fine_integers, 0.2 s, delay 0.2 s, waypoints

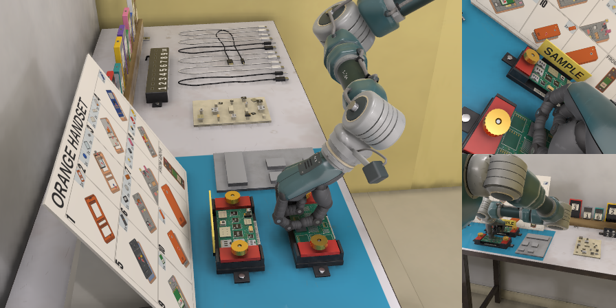R 468 55 18, 2 1 -100, 100 -6 2, 0, tips 17 40 104, 21 50 106, 7 44 67, -10 40 59, -21 40 53. Base. Camera 631 740 616, -7 -84 -54, -100 9 -2
46761,5480,1805,22864,21467,279,0,1741,3997,10445,2133,4955,10556,656,4357,6711,-957,3972,5923,-2112,3981,5341,0,0,0

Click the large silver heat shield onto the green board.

46562,5498,3605,22961,21350,160,303,1741,3397,10645,1855,6093,10801,656,4357,7311,-1001,4008,6437,-2112,3881,5941,1,8,7
